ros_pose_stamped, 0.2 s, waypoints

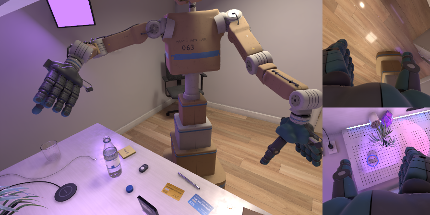R 599 -673 408, 74 -39 -55, 61 72 31, 156, tips 0 -96 181, 43 93 184, 14 93 184, -14 93 184, -43 93 184. L 663 242 91, 0 0 -100, 0 -100 0, 156, tips 0 97 180, 43 -93 183, 14 -93 183, -14 -93 183, -43 -93 183. Camera 1176 -300 639, -90 5 -44, 9 99 -8
right_pose: {position: {x: 0.5987, y: -0.6732, z: 0.4085}, orientation: {x: 0.370, y: 0.800, z: -0.023, w: 0.472}}
right_gripper: {position: 0.1564}
right_thumb: {thumb_x: 0.0000, thumb_y: -0.0960, thumb_z: 0.1806}
right_index: {index_x: 0.0427, index_y: 0.0930, index_z: 0.1836}
right_middle: {middle_x: 0.0142, middle_y: 0.0930, middle_z: 0.1836}
right_ring: {ring_x: -0.0142, ring_y: 0.0930, ring_z: 0.1836}
right_little: {little_x: -0.0427, little_y: 0.0930, little_z: 0.1836}
left_pose: {position: {x: 0.6631, y: 0.2418, z: 0.0909}, orientation: {x: -1.000, y: 0.000, z: 0.001, w: 0.002}}
left_gripper: {position: 0.1564}
left_thumb: {thumb_x: 0.0000, thumb_y: 0.0966, thumb_z: 0.1802}
left_index: {index_x: 0.0427, index_y: -0.0934, index_z: 0.1834}
left_middle: {middle_x: 0.0142, middle_y: -0.0934, middle_z: 0.1834}
left_ring: {ring_x: -0.0142, ring_y: -0.0934, ring_z: 0.1834}
left_little: {little_x: -0.0427, little_y: -0.0934, little_z: 0.1834}

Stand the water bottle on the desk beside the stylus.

right_pose: {position: {x: 0.5885, y: -0.6470, z: 0.3990}, orientation: {x: 0.347, y: 0.845, z: -0.048, w: 0.405}}
right_thumb: {thumb_x: 0.0000, thumb_y: -0.0958, thumb_z: 0.1806}
right_index: {index_x: 0.0427, index_y: 0.0928, index_z: 0.1837}
right_middle: {middle_x: 0.0142, middle_y: 0.0928, middle_z: 0.1837}
right_ring: {ring_x: -0.0142, ring_y: 0.0928, ring_z: 0.1837}
right_little: {little_x: -0.0427, little_y: 0.0928, little_z: 0.1837}
left_pose: {position: {x: 0.6627, y: 0.2418, z: 0.0909}, orientation: {x: -1.000, y: 0.000, z: 0.001, w: 0.001}}
